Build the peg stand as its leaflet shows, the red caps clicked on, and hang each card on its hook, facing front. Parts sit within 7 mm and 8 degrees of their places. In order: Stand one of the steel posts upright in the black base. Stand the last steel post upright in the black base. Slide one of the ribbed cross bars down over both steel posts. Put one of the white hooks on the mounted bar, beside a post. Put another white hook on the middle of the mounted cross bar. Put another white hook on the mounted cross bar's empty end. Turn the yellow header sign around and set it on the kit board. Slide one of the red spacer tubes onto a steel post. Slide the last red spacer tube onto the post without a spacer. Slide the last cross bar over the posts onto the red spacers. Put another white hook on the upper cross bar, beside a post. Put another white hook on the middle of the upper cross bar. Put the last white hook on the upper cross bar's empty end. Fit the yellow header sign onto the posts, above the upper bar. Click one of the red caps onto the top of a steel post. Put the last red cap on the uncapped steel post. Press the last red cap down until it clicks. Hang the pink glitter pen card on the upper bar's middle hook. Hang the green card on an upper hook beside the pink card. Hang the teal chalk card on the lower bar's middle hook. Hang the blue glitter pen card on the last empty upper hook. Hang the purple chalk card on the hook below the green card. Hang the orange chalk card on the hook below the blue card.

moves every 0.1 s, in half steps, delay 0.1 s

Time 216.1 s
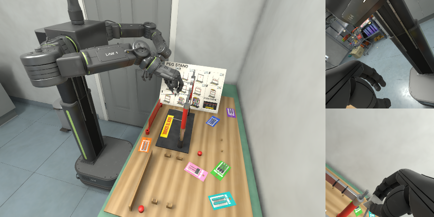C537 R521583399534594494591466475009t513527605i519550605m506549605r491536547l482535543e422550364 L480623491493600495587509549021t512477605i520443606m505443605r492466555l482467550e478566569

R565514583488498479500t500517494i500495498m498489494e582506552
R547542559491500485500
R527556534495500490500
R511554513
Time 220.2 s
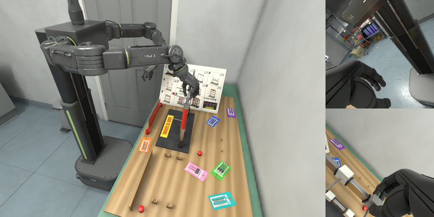C537 R535599409497600501598504482015t513524605i520553605m505552605r491536547l482535543e444551382 L481623491492600495587509549021t512477605i520443606m505443605r492466555l482467550e478566569

Rr500498505l500498504
Rt500499500r501497504l500499503
Ri500501500r500499504l501499504
R498486500t500497500i500504500m500504500r500500504l501499503
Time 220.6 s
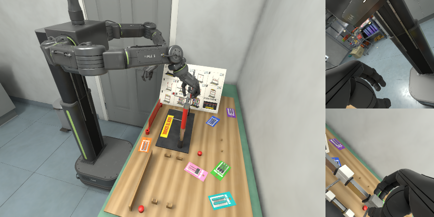C537 R535599409497600501598504482023t513521605i520557605m505557605r491534551l481534546e444551382 L480623492492600495587509549021t512477605i520443606m505443605r492466555l482467550e478566569

R498468500
R496444500
R492424503502500498500r500500501l500500501e494466504
R463432521508502495500
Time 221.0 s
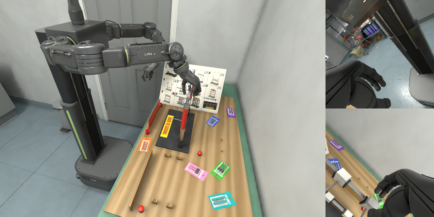C537 R535593409497600501598503482029t513519605i520560605m505561605r491534555l482533549e444548382 L481623491492600495587509549021t512477605i520443606m505443605r492466555l482467550e478566569

R429454540511506491500t500503500i500499500m500498500
R400492558515508489500i500501500m500499500
R389522565519508489500t500507499i500498500m500497499r500500499l500500499
R391548569519506490500t500502500i500497500m500497500r500499500l501500500e452520453
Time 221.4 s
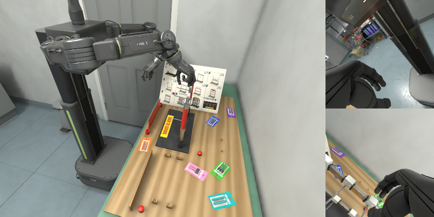C537 R524587416503600507598499479026t513521605i520561605m505560605r491534556l482533550e435545374 L480623492492600495587509549021t512477605i520443606m505443605r492466555l482467550e478566569

R397566570519506492500t500504499i500498500m500498500e463528463
R407582569520504494500t500498500l500500501e476534474
R413592567520502496500i500498500m500499500
R423602562518502499500r500501500
